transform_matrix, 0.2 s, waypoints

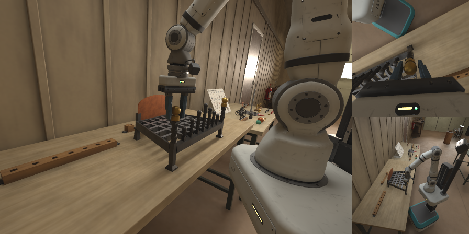R 350 -136 199, 0 1 -100, 83 56 0, 40. Base. Camera 339 382 329, 2 -97 -26, -100 -4 7
matrix: -0.562 0.827 -0.001 0.350 0.827 0.562 0.006 -0.136 0.005 0.003 -1.000 0.199; gripper: 0.040
base: 0.000 0.000 0.000

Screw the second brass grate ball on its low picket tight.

matrix: -0.763 0.647 -0.002 0.350 0.647 0.763 0.006 -0.136 0.005 0.003 -1.000 0.199; gripper: 0.000
